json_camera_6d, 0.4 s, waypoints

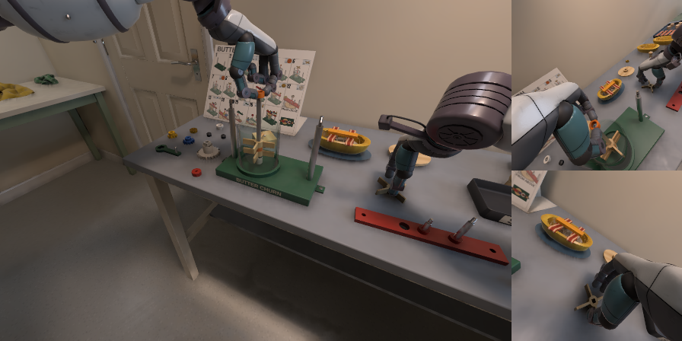R 351 26 519, 0 80 60, 51 -52 69, 46, tips 21 25 153, 34 91 154, 9 91 154. L 10 -169 478, 10 85 52, -73 42 -55, 7, tips 24 -37 133, 27 -75 135, 9 -55 82. Base. Camera 372, 0 -79 -61
{"right": {"position": [0.351, 0.026, 0.519], "rotation": [-0.862, -0.304, 0.406, 0.507, -0.521, 0.687], "gripper": 0.046, "thumb": [0.021, 0.025, 0.153], "index": [0.034, 0.091, 0.154], "middle": [0.009, 0.091, 0.154]}, "left": {"position": [0.010, -0.169, 0.478], "rotation": [0.681, 0.322, -0.658, -0.726, 0.419, -0.546], "gripper": 0.007, "thumb": [0.024, -0.037, 0.133], "index": [0.027, -0.075, 0.135], "middle": [0.009, -0.055, 0.082]}, "base": [0.000, 0.000, 0.000]}

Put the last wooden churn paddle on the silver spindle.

{"right": {"position": [0.350, 0.035, 0.526], "rotation": [-0.863, -0.304, 0.404, 0.506, -0.524, 0.686], "gripper": 0.046, "thumb": [0.021, 0.025, 0.153], "index": [0.034, 0.092, 0.154], "middle": [0.009, 0.091, 0.154]}, "left": {"position": [0.009, -0.141, 0.500], "rotation": [0.681, 0.328, -0.655, -0.726, 0.424, -0.542], "gripper": 0.000, "thumb": [0.025, -0.040, 0.132], "index": [0.027, -0.071, 0.133], "middle": [0.009, -0.055, 0.082]}, "base": [0.000, 0.000, 0.000]}
